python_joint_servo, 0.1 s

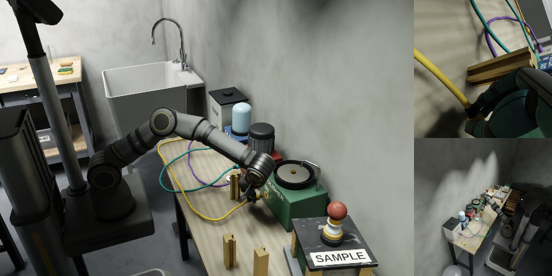R joints 6 50 -44 72 -120 -94 21, 498 -173 50, 26 -3 -97, -17 98 -8, 12, tips 12 27 104, 17 51 106, 4 52 105. Torso joints 450. Base. Camera 126 -923 766, 25 83 -50, 95 -32 -5
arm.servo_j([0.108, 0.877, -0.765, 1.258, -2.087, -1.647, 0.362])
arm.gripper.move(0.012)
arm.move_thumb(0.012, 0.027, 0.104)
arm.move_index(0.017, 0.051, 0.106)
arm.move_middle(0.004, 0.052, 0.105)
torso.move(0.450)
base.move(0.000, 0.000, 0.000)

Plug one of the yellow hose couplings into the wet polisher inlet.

arm.servo_j([0.043, 0.850, -0.800, 1.301, -2.105, -1.571, 0.417])
arm.gripper.move(0.000)
arm.move_thumb(0.014, 0.039, 0.100)
arm.move_index(0.017, 0.045, 0.104)
arm.move_middle(0.004, 0.046, 0.103)
